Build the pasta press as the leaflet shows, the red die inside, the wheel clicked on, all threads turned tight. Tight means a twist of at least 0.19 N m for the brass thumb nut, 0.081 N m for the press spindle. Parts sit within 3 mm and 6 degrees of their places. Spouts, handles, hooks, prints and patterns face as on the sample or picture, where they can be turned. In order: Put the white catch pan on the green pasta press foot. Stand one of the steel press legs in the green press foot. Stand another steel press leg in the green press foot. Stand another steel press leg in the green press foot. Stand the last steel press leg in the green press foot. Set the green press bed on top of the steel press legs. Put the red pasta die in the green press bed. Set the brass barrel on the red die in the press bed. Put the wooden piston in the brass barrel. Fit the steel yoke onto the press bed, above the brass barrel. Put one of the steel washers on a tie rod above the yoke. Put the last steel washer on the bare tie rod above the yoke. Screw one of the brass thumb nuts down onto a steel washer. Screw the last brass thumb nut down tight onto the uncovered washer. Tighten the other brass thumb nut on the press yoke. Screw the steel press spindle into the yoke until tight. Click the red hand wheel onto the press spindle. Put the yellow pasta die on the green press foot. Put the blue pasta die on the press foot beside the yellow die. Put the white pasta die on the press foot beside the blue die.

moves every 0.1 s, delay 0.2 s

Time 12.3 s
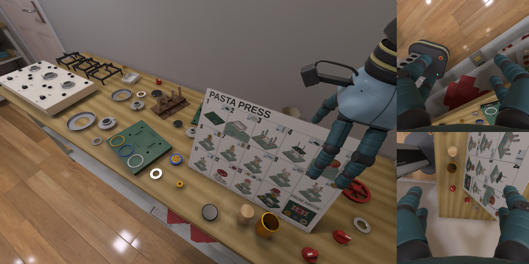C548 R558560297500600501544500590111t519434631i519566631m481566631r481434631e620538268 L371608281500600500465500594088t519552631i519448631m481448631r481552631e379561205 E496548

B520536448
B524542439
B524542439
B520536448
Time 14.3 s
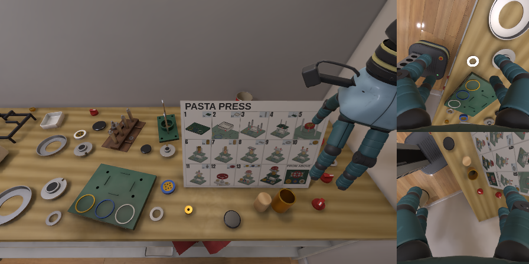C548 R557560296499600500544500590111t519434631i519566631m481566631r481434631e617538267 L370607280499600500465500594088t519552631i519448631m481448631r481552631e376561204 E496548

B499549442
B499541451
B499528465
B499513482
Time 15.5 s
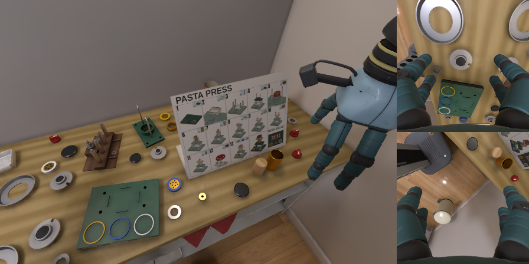C548 R558560297500600501544499590111t519434631i519566631m481566631r481434631e622538268 L372609281501600500465500594088t519552631i519448631m481448631r481552631e381561206 E496548

B496511485
B495509486
B488518472
B480532454
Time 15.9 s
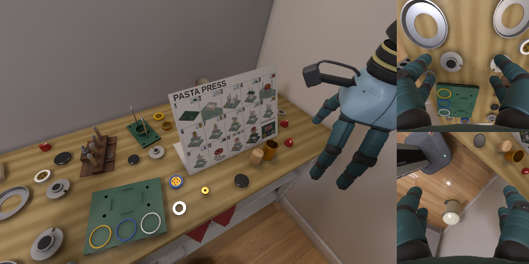C548 R558560296500600500544500590111t519434631i519566631m481566631r481434631e621538266 L372608280500600500465500594088t519552631i519448631m481448631r481552631e380561204 E496548

B474541443
B473544439
B475540443
B480531455
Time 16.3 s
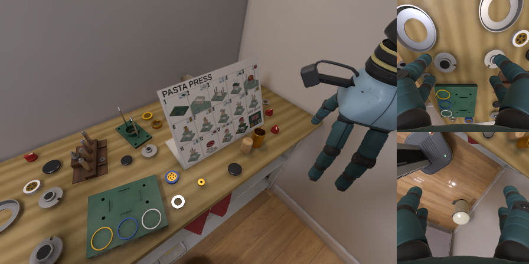C548 R557560296500600501544500590111t519434631i519566631m481566631r481434631e620538268 L371609280500600500465500594088t519552631i519448631m481448631r481552631e380561205 E496548

B488518473
B494508487
B491508484
B480517467
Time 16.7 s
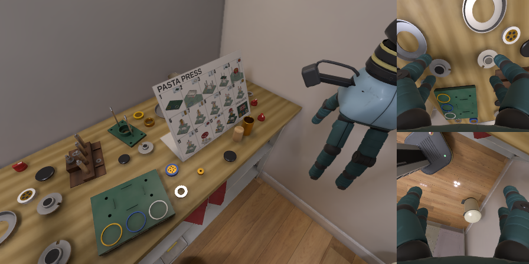C548 R559560297500600500544500590111t519434631i519566631m481566631r481434631e622538267 L372609281500600500465500594088t519552631i519448631m481448631r481552631e381561205 E496548

B469528449
B463534439
B462535438
B466530445
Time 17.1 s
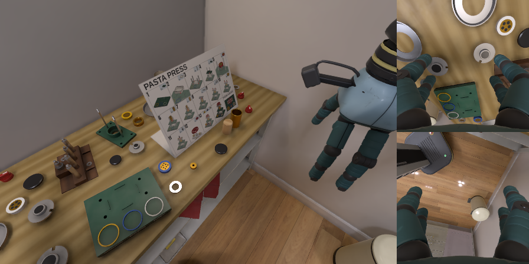C548 R557560295499600500544500590111t519434631i519566631m481566631r481434631e620538266 L371608279500600500465500594088t519552631i519448631m481448631r481552631e379561203 E496548

B474522459
B486512477
hold
hold
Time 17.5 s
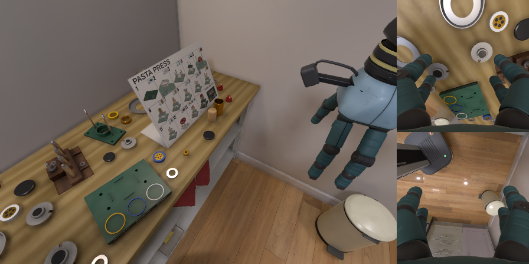C548 R558560297500600501544499590111t519434631i519566631m481566631r481434631e622538269 L372609281500600500465500594088t519552631i519448631m481448631r481552631e381561206 E496548

hold
hold
hold
hold
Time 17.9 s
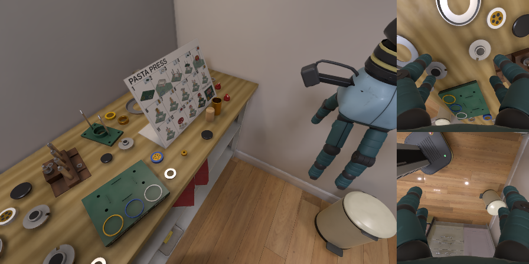C548 R558560296500600500544500590111t519434631i519566631m481566631r481434631e620538267 L371608280500600500465500594088t519552631i519448631m481448631r481552631e379561204 E496548

hold
hold
hold
hold
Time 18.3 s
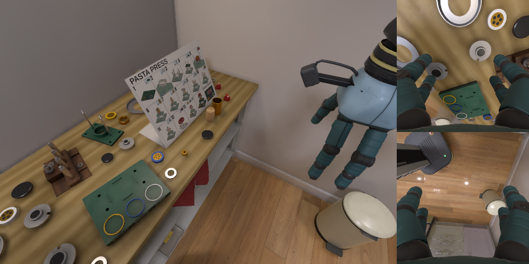C548 R558560296500600500544500590111t519434631i519566631m481566631r481434631e621538267 L371609280500600500465500594088t519552631i519448631m481448631r481552631e380561205 E496548

hold
L485501496500503501500
L469504495500507502500
L451506493499512503500
